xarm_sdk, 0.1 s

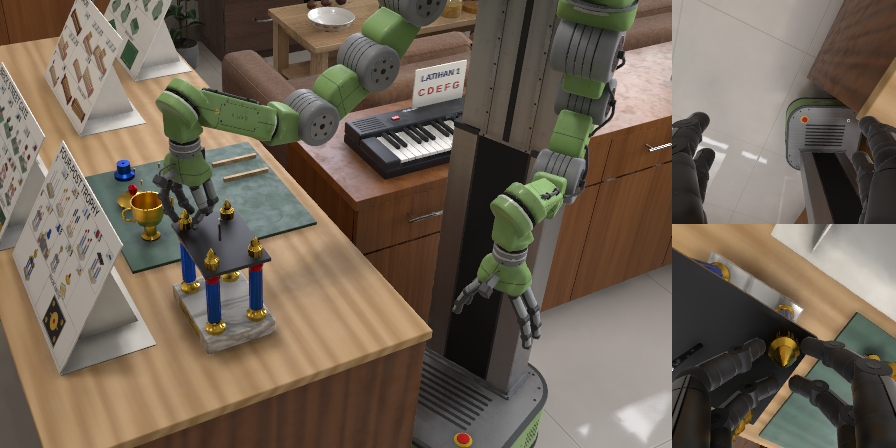R 600 -344 975, 0 0 -100, 18 -98 0, 30, tips 19 -23 147, 18 23 147, -18 11 143, -18 -12 143. L 384 251 901, 0 0 -100, 0 -100 0, 126, tips 18 74 147, 18 -74 147, -18 -74 147, -18 74 147. Base. Camera 1532 731 1956, -65 -49 -58, -63 78 4
right.set_servo_cartesian([600.1, -344.0, 974.6, -179.9, 0.1, 10.3])
right.set_gripper_position(205)
right.move_thumb(18.6, -23.4, 147.0)
right.move_index(18.4, 23.0, 146.7)
right.move_middle(-18.4, 11.4, 143.4)
right.move_ring(-18.4, -12.0, 143.3)
left.set_servo_cartesian([383.9, 251.5, 901.2, -180.0, 0.1, 0.0])
left.set_gripper_position(850)
left.move_thumb(18.4, 74.0, 146.6)
left.move_index(18.4, -74.1, 146.5)
left.move_middle(-18.4, -74.1, 146.5)
left.move_ring(-18.4, 74.1, 146.5)
base.move(0.0, 0.0, 0.0)

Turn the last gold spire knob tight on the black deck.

right.set_servo_cartesian([599.8, -344.0, 974.8, -179.9, 0.0, 10.3])
right.set_gripper_position(219)
right.move_thumb(18.6, -24.3, 147.0)
right.move_index(18.4, 23.9, 146.7)
right.move_middle(-18.4, 22.1, 146.5)
right.move_ring(-18.4, -22.1, 145.9)
left.set_servo_cartesian([383.8, 251.5, 901.2, -180.0, 0.1, 0.0])
